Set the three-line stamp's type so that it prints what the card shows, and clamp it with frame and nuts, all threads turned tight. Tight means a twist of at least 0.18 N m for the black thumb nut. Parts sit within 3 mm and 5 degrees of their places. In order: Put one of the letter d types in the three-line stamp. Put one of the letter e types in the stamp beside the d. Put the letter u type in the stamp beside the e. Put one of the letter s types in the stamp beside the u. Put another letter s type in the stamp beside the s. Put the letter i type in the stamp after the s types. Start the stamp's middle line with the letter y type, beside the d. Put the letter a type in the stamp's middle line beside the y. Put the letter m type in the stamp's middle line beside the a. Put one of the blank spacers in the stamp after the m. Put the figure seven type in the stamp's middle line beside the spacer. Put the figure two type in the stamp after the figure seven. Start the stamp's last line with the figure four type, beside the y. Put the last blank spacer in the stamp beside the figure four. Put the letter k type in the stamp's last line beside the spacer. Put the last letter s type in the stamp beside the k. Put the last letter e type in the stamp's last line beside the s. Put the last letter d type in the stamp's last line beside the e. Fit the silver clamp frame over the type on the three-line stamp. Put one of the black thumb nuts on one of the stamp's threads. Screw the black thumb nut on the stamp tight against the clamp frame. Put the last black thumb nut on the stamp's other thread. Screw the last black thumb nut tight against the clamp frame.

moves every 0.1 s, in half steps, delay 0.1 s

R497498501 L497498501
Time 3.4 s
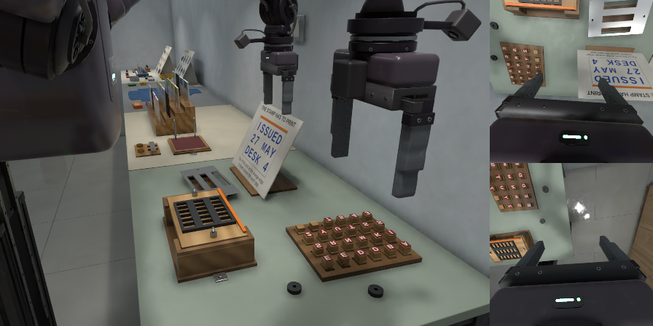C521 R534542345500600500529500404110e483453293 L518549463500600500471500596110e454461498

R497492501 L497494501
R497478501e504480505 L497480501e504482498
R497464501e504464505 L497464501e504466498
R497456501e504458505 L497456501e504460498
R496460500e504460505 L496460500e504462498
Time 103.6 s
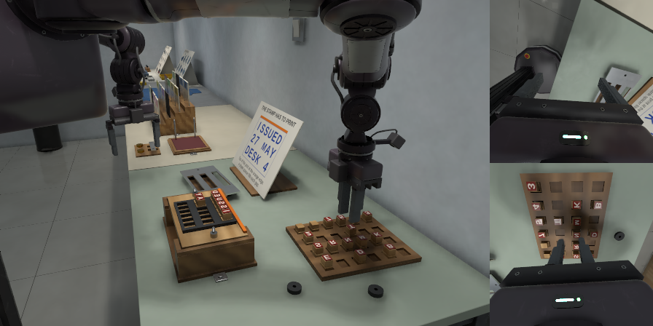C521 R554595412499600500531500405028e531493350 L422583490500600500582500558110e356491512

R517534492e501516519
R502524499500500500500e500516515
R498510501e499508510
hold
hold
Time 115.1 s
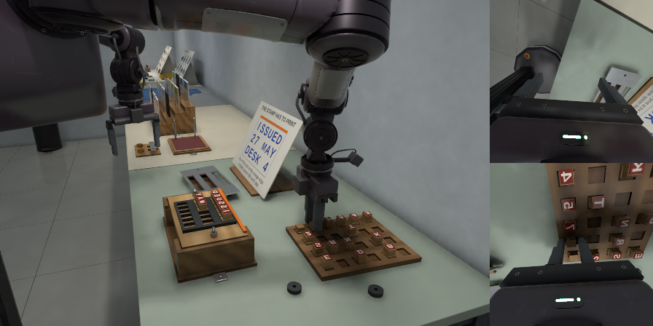C521 R537609428500600500527500404028e530501365 L422584490500600500582500558110e356491512

hold
hold
R501498498500500500472
hold
hold
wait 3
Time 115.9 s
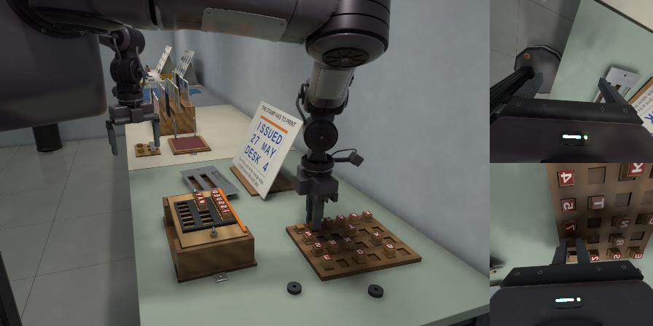C521 R537609428500600500527500404017e530501365 L422584490500600500582500558110e356491512

R499498498
R499488498
R497474497
R490454497
R482442497500494500500e503472488
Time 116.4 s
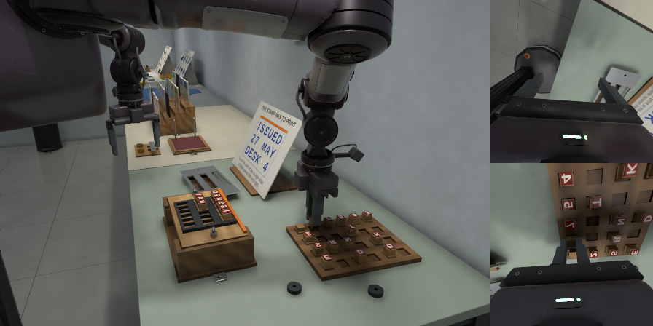C521 R537605428500600500527500404017e530500364 L422584490500600500582500558110e356491512

R466442494500478500500e503466488
R449450489500460500500e503472490
R439462488500448500500e502480494
R435470487500442500500e501480496
R433476487500440500500
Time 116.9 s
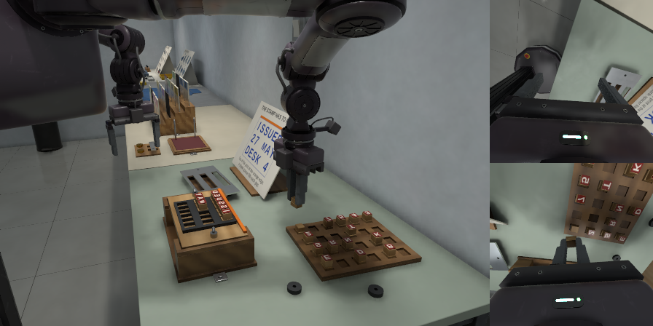C521 R525592426500600501557500418017e531492359 L422584490500600500582500558110e356490512

R433480487498440499500
R433482487498442501500
R433482488499442502500
R433482488500440500500
R431482488500440500500e500486523
